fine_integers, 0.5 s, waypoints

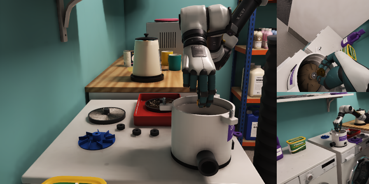R 479 -302 157, 1 0 -100, 91 41 0, 21, tips 14 29 124, 24 64 125, 7 65 126, -10 43 56, -22 41 51. Base. Camera 1071 -185 354, -86 -43 -28, -44 90 -3
47877,-30182,15699,17102,26294,39,2054,1428,2894,12426,2351,6425,12530,661,6470,12597,-971,4258,5584,-2169,4123,5112,0,0,0

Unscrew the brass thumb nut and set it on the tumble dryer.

45482,-37208,18690,17531,26098,87,553,1538,4454,11959,2245,5812,12352,631,5656,12289,-981,4278,5551,-2125,4096,5136,-18,12,0
